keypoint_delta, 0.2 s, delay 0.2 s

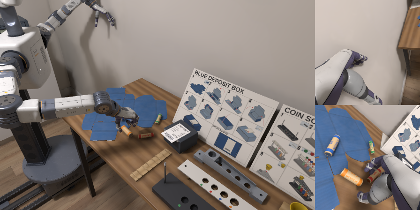R -148 705 810, 1 100 0, 78 -1 63, 54, tips 15 12 124, 24 80 126, 6 82 125, -10 40 66, -22 39 60. L -372 461 1606, 5 99 -12, -100 6 2, 96, tips 15 12 123, 21 -106 124, 4 -106 125, -10 -107 121, -21 -98 105. Base. Camera 1553, 0 58 81, 100 0 0

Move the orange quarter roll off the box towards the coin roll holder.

R496506506508501506492501492t500509499i500493499m500494499r500500499l500500499 L510498522504502493504499506t500500500i500500500m500500500r482487494l474477481 B500500500
